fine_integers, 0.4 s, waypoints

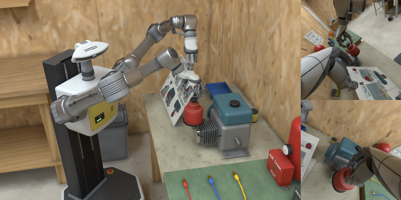R 559 169 278, 0 -1 -100, 90 44 0, 31, tips 14 25 134, 25 66 133, 7 79 136, -11 44 71. L 445 371 332, 0 0 -100, -57 82 0, 65, tips 12 -10 134, 26 -91 135, 7 -92 135, -11 -44 72. Base. Camera 1142 -1071 1045, -48 72 -50, 85 53 -5
55923,16920,27751,16552,26589,-100,3113,1439,2520,13418,2484,6569,13292,654,7938,13616,-1085,4368,7117,44502,37086,33163,9392,-29965,23,6494,1198,-1032,13401,2568,-9114,13514,731,-9178,13500,-1093,-4357,7158,0,0,0

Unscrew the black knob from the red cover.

58229,12222,27590,16467,26711,-46,3427,1454,2586,13424,2516,7573,13515,712,7627,13555,-1084,4317,7037,44816,36731,33147,9388,-29952,-8,6562,1187,-964,13396,2564,-9131,13514,686,-9229,13513,-1024,-4354,7116,-37,12,-7
